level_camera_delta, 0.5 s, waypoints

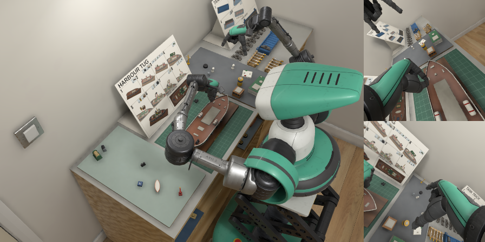R 242 900 1176, -1 100 0, -83 -1 55, 72, tips 15 -12 123, 15 105 124, 6 44 74, -9 40 66, -21 39 60. L 141 1047 994, 8 100 -2, -52 3 -85, 0, tips 15 -42 124, 17 -54 126, 6 -44 68, -10 -41 61, -21 -40 55. Base. Camera 1155, 0 77 64, 100 0 0

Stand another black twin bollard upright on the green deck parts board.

R500500500500500500499t500500500i500500501m500500501r500500500l500500500 L471492533496503496518t500519500i498483500m500500505r500501505l500500503
